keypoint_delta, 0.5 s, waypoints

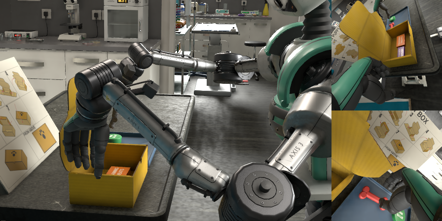R -172 384 1350, 0 100 -1, -100 0 5, 31, tips 15 24 124, 21 69 126, 4 70 125, -12 71 122, -27 72 109. L -135 350 920, 0 100 -1, 36 -1 -93, 41, tips 15 -19 125, 21 -75 125, 4 -75 126, -12 -76 121, -28 -78 109. Base. Camera 484, 0 25 97, 100 -2 0

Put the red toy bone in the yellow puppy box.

R499579500503500501494500500t500500500i500501500m500500500r500500500l500500500 L501500500501499495498499504t500500500i500500500m500500500r500500500l500500500 B500500500
